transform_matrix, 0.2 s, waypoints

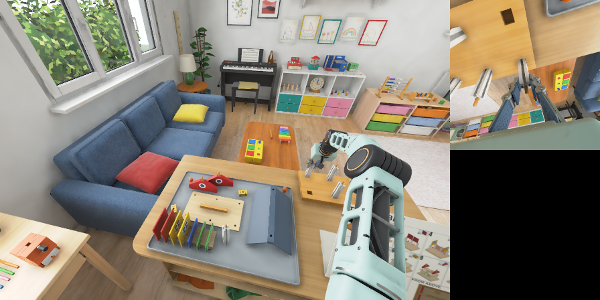R 800 -152 124, 40 1 -92, -1 100 0, 23. Base. Camera 3 154 809, 75 17 -63, 22 -98 0
matrix: -0.916 -0.007 0.402 0.800 -0.005 1.000 0.005 -0.152 -0.402 0.003 -0.916 0.124; gripper: 0.023
base: 0.000 0.000 0.000

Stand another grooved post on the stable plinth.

matrix: -0.915 -0.006 0.403 0.800 -0.005 1.000 0.003 -0.152 -0.403 0.001 -0.915 0.123; gripper: 0.035
